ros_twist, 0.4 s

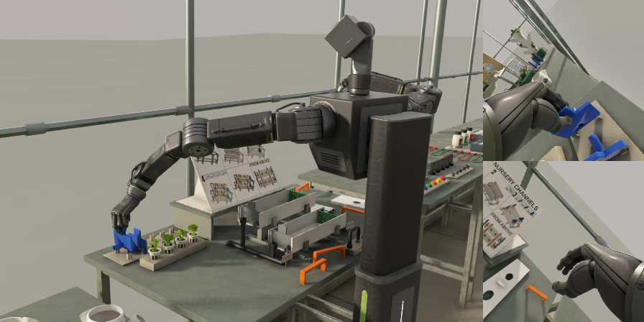R 523 -379 1222, 13 5 -99, 93 34 14, 20, tips 12 23 105, 20 56 105, 5 56 105, -8 34 55, -18 33 49. L 527 567 917, 0 0 -100, 18 -98 -1, 1, tips 12 -31 104, 20 -45 106, 4 -45 105, -8 -34 48, -18 -35 44. Base. Camera -931 1240 1545, 76 -61 -24, -62 -78 2

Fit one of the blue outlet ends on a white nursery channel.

right_twist: {linear: {x: -0.001, y: 0.000, z: 0.000}, angular: {x: 0.00, y: 0.00, z: 0.00}}
right_gripper: {position: 0.019}
right_thumb: {thumb_x: 0.000, thumb_y: 0.000, thumb_z: 0.000}
right_index: {index_x: 0.000, index_y: 0.000, index_z: 0.000}
right_middle: {middle_x: 0.000, middle_y: 0.000, middle_z: 0.000}
right_ring: {ring_x: 0.000, ring_y: 0.000, ring_z: 0.000}
right_little: {little_x: 0.000, little_y: 0.000, little_z: 0.000}
left_twist: {linear: {x: -0.012, y: -0.070, z: 0.202}, angular: {x: -0.01, y: -0.01, z: -0.36}}
left_gripper: {position: 0.000}
left_thumb: {thumb_x: 0.000, thumb_y: 0.000, thumb_z: 0.000}
left_index: {index_x: 0.000, index_y: 0.000, index_z: 0.000}
left_middle: {middle_x: 0.000, middle_y: 0.000, middle_z: 0.000}
left_ring: {ring_x: -0.002, ring_y: -0.003, ring_z: -0.003}
left_little: {little_x: 0.000, little_y: 0.000, little_z: 0.000}
cmd_vel: {linear: {x: 0.000, y: 0.000}, angular: {z: 0.000}}
